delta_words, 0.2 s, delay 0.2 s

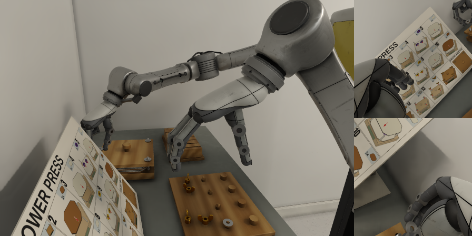R -241 336 655, 0 100 1, -76 0 -65, 17, tips 16 33 134, 25 65 135, 7 67 136, -11 46 60. L 63 197 356, 0 100 0, 100 0 5, 104, tips 9 10 133, 25 -112 135, 6 -113 135, -11 -113 131. Base. Camera 454, 1 33 94, 100 -2 0

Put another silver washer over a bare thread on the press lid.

R right 2 down 15 close 15t500507498i500498500m499493497r500500501 L right 0 B500500500
